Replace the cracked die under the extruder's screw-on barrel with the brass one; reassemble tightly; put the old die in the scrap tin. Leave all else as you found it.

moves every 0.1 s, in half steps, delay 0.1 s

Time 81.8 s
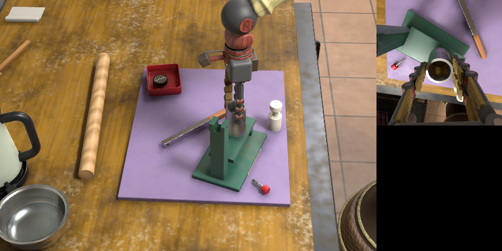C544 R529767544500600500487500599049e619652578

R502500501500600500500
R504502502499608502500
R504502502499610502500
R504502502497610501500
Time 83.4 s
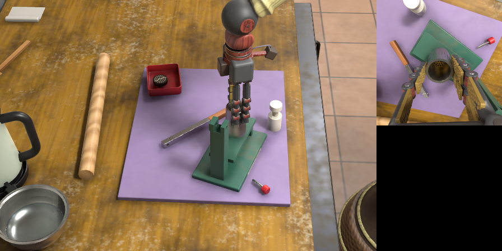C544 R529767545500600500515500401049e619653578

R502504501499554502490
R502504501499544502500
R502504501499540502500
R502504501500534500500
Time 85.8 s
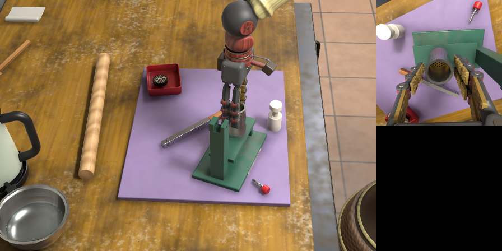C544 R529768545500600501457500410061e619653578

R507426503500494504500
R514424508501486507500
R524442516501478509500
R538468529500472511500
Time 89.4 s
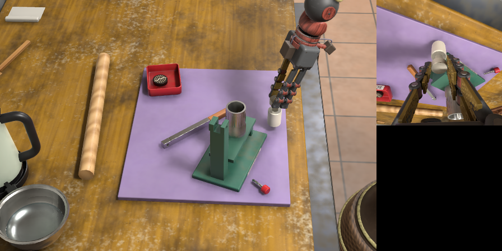C544 R559773565469594490530500405032e650632593

R490382494500498500500
R481384488500496500500
R468392478
R453402467500498500500
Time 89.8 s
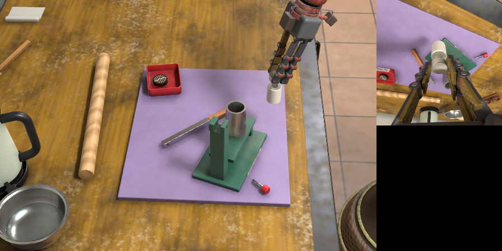C544 R557753563469594489532500405031e660625596

R436424456500498500500
R423446446
R418470442499496502500
R422486444
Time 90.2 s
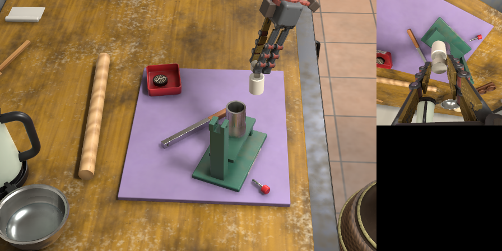C544 R544737554470595489534500406031e654626593

R447506461
R474516480
R493514495
hold
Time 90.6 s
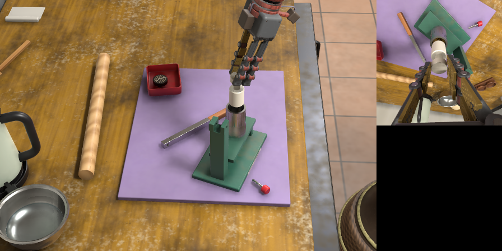C544 R530738545470595489535500406031e643631588

hold
hold
hold
R502500501
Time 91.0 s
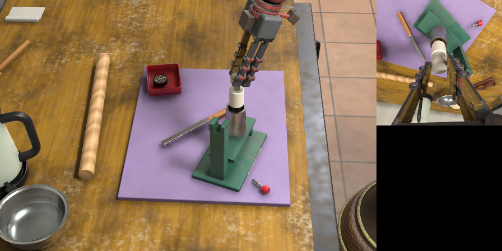C544 R530739545469594488535500406031e643632587

R502506501
R503514503
R503524503
R503538503
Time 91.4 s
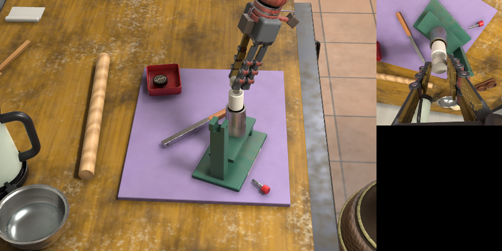C544 R530742545469594488535500406031e642632587

R504552502
R504558502
R504552502
R502534501
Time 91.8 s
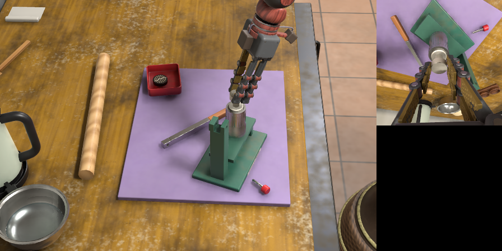C544 R530754545469594488535500406031e639636586

R504518502
hold
hold
R503500503500498500513
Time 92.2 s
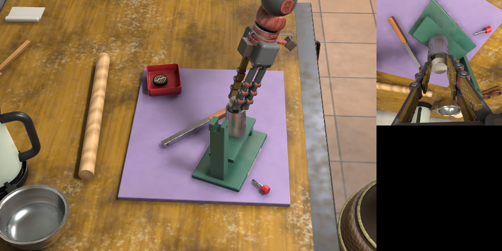C544 R530757545469594488535500406031e637638585

hold
hold
hold
hold
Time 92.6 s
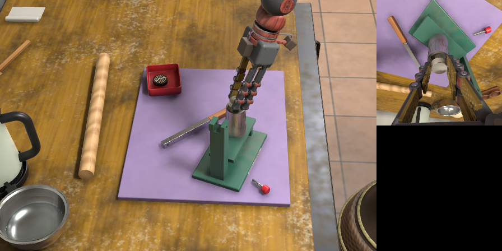C544 R530757545469594488536499407031e637638585

hold
hold
hold
hold
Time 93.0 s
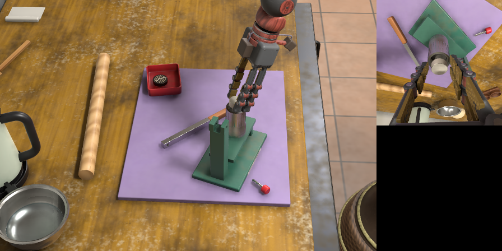C544 R530758545469594488536500407045e637638585

R502496501
hold
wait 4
R503494503
hold
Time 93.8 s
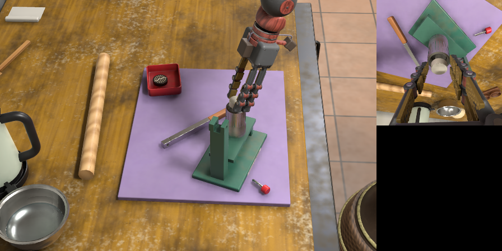C544 R530758545469594488536500407045e637638585

hold
hold
R504476502
R501454503500500500485
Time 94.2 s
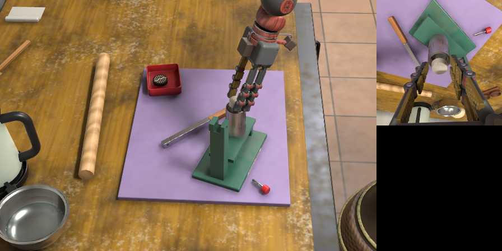C544 R530757545469594488536500407045e637638585

R494442508499498502500
R486450518499496502500
R459466535499492502500
R435488551497490501500
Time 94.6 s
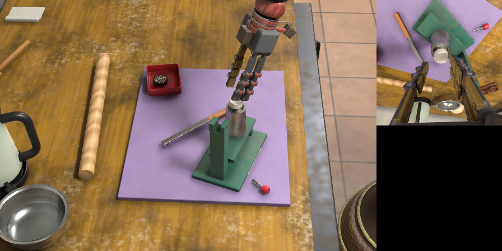C544 R529748547469594487537500407043e639635587

R424516564497490501500
R426534563499490502500
R442556552501490503500
R456576538500488504500
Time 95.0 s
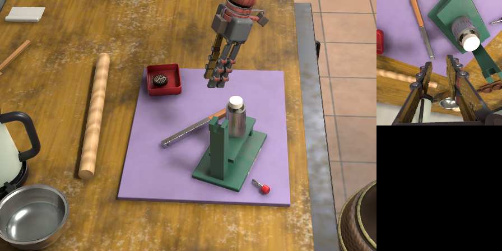C544 R514751558470594484544499410030e628641591

R472594525498488504500
R482600518498488506500
R491602511498488506500
R498598506498490504500
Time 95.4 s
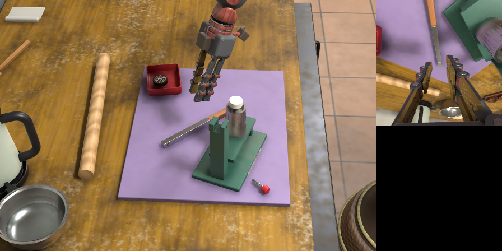C544 R506770564470593480552499415030e617652594

R503578503499492502500
R504554500499494502500
R504522500
R506506500
